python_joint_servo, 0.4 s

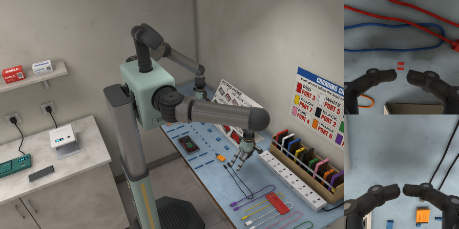R joints 92 50 -124 107 -58 -8 -50, 456 -287 924, 0 1 -100, -97 -25 0, 2, tips 0 -11 129, 23 103 129, 0 9 130, -23 103 129. L joints 84 45 -122 80 -53 0 -53, 544 356 874, 2 1 -100, 100 0 2, 12, tips 0 16 129, 23 -103 129, 0 -14 130, -23 -102 129. Torso joints 883. Base. Camera -286 -1141 2066, 29 75 -59, 90 -43 -10
right.servo_j([1.600, 0.867, -2.164, 1.866, -1.010, -0.135, -0.870])
right.gripper.move(0.002)
right.move_thumb(0.000, -0.011, 0.129)
right.move_index(0.023, 0.103, 0.129)
right.move_middle(0.000, 0.009, 0.130)
right.move_ring(-0.023, 0.103, 0.129)
left.servo_j([1.462, 0.778, -2.124, 1.398, -0.930, 0.001, -0.925])
left.gripper.move(0.012)
left.move_thumb(0.000, 0.016, 0.129)
left.move_index(0.023, -0.103, 0.129)
left.move_middle(0.000, -0.014, 0.130)
left.move_ring(-0.023, -0.102, 0.129)
torso.move(0.883)
base.move(0.000, 0.000, 0.000)

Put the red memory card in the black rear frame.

right.servo_j([1.602, 0.868, -2.164, 1.867, -1.012, -0.135, -0.869])
right.gripper.move(0.003)
left.servo_j([1.477, 0.772, -2.148, 1.406, -0.918, 0.009, -0.910])
left.move_thumb(0.000, 0.016, 0.128)
left.move_index(0.023, -0.102, 0.129)
left.move_middle(0.000, -0.014, 0.131)
